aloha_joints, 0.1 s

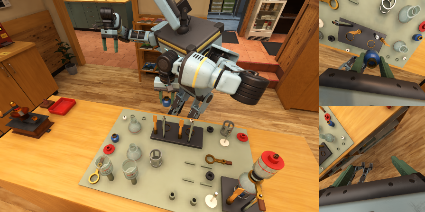R joints 96 64 -35 115 -80 112 -145, 421 -331 330, 22 21 -95, 30 -94 -14, 110. L joints 136 57 -96 124 -71 95 -66, 385 244 258, 1 0 -100, 73 -69 0, 42. Torso joints 450. Base. Camera 738 690 750, -42 -60 -68, -82 58 -1
[2.373, 0.989, -1.671, 2.159, -1.239, 1.657, -1.153, 0.38, 1.676, 1.116, -0.616, 2.015, -1.395, 1.950, -2.532, 1.00, 0.450, 0.000, 0.000, 0.000]

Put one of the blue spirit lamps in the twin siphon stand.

[2.312, 0.994, -1.705, 2.237, -1.318, 1.586, -1.234, 0.29, 1.688, 1.113, -0.613, 2.013, -1.392, 1.957, -2.528, 1.00, 0.448, 0.000, 0.000, 0.000]
